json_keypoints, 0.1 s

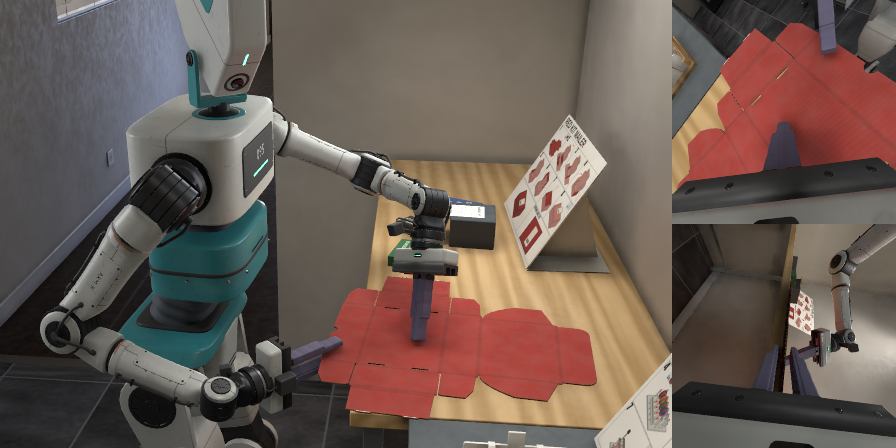R 314 -102 1, 64 77 1, 0 -1 100, 21. L 469 -44 20, -1 -50 -86, -81 51 -29, 0. Base. Camera 572 -1452 830, -17 91 -38, 98 19 1
{"right": {"points": [237.3, -194.4, -0.1, 314.4, -102.3, -19.8, 314.4, -102.6, 21.4]}, "left": {"points": [469.8, 16.1, 123.4, 461.0, -39.1, 16.7, 477.2, -49.3, 22.5]}, "base": [0.0, 0.0, 0.000]}

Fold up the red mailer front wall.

{"right": {"points": [240.6, -191.9, 0.2, 317.6, -99.9, -10.2, 317.7, -99.9, 10.0]}, "left": {"points": [468.4, 15.1, 130.4, 459.0, -40.0, 23.8, 475.2, -50.3, 29.5]}}
